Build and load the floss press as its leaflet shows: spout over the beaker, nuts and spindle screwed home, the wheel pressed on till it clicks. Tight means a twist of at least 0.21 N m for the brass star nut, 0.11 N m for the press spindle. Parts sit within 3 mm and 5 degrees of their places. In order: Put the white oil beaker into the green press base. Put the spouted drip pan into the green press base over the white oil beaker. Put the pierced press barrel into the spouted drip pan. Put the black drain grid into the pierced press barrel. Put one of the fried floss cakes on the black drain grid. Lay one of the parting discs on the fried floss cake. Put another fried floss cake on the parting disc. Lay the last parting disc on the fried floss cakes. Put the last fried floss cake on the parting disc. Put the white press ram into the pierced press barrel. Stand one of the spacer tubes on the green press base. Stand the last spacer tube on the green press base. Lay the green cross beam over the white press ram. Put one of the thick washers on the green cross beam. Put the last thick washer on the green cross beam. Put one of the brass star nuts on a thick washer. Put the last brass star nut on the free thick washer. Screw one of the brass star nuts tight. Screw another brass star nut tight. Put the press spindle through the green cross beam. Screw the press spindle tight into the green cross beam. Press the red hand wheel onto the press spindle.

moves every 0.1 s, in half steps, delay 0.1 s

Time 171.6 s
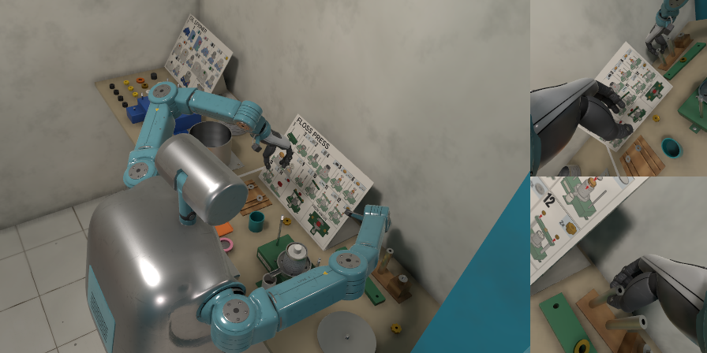C542 R622785498500600500567500574013t515533624i524561625m507562626e574724415 L536741530500600499407500463034t515478625i524429625m506429625e448705553

R485426500500496500500t502517494m500490496
R456422500500494500500t502519493i498491496m500489495
R429426499500492500500t502520493
R413432498498492501500i498490497
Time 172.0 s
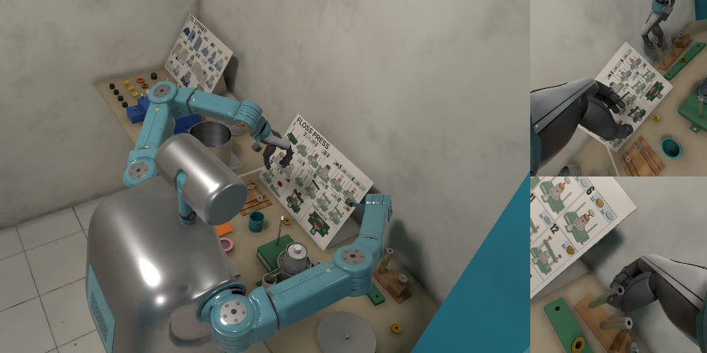C542 R618772498500600500565500576012t516534624i524560625m506562625e576714412 L536741530500600499407500463034t515478625i524429625m506429625e448705553

R409434497498492501500e499438474
R408436496500492500500e495438480
R406438496500492500500
R406440496499492503500
